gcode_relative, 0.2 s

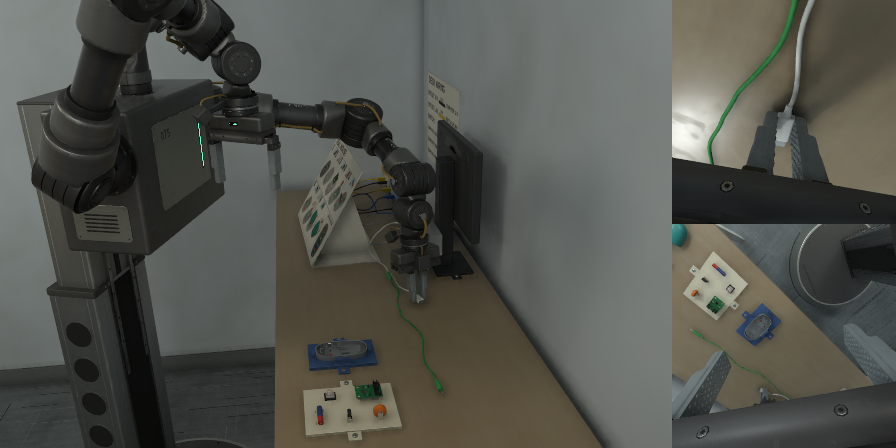R 305 -97 412, 0 0 -100, -97 23 0, 110. L 572 248 17, 7 -9 -99, 80 60 0, 15. Base. Camera 745 -1138 755, -24 90 -37, 97 24 -4

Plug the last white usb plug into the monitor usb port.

T2 G91 G1 X-1.5 Y6.1 Z32.9 A0.0 B0.0 C0.0 S0.0
